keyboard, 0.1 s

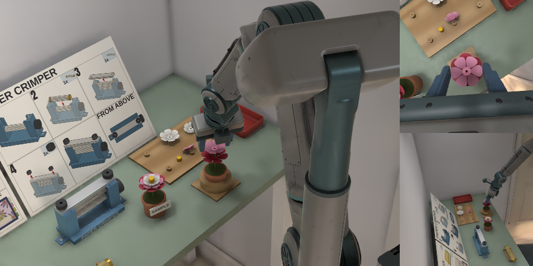R -8 1020 1233, -10 92 38, 96 -1 28, 53. Camera 1158, -3 62 78, 100 4 0

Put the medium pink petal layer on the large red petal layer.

> f2 x4
